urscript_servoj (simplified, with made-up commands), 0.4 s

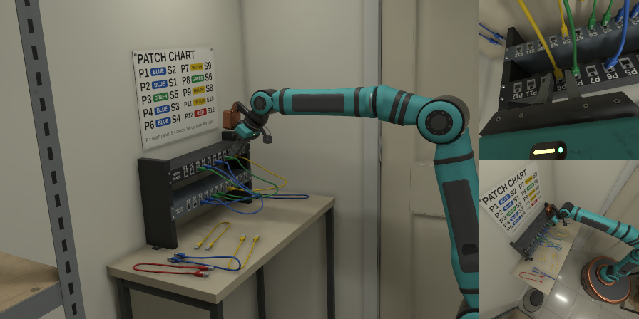R joints -5 8 83 2 53 -1, 868 75 232, 59 8 -80, -10 99 2, 23. Camera -175 1374 599, 60 -76 -23, -79 -61 -6
servoj([-0.0846, 0.1348, 1.4430, 0.0387, 0.9178, -0.0238])
rq_move(202)

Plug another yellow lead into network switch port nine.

servoj([-0.1043, 0.0765, 1.4495, 0.0226, 0.9801, 0.0026])
